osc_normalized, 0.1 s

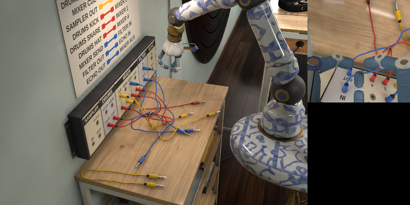R 543 -161 181, 15 -7 -99, 25 97 -3, 20, tips 0 -18 132, 15 9 133, -15 9 132. Base. Camera 90 1079 896, 33 -76 -56, -93 -37 -5

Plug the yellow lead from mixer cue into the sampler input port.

[-0.117, 0.023, -0.025, 0.008, 0.017, -0.276, 0.73, 0.000, 0.000, 0.000, 0.000, 0.000, 0.000, 0.000, 0.000, 0.000, 0.000, 0.000, 0.000]
